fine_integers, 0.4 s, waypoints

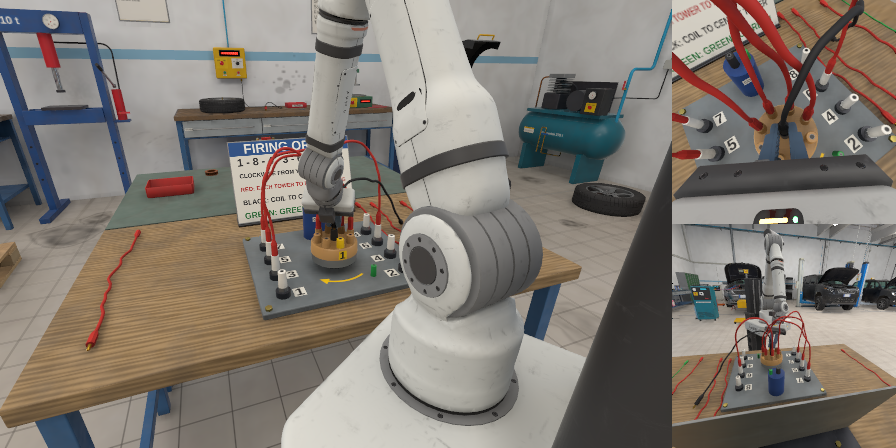R 449 -269 137, 30 -55 -78, -88 -47 0, 13. Base. Camera -31 344 475, 56 -72 -40, -79 -61 0
44895,-26887,13692,22945,-13793,8175,1256,0,0,0

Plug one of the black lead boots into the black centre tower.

44911,-26873,12454,23006,-13782,8085,18,2,-2,-3
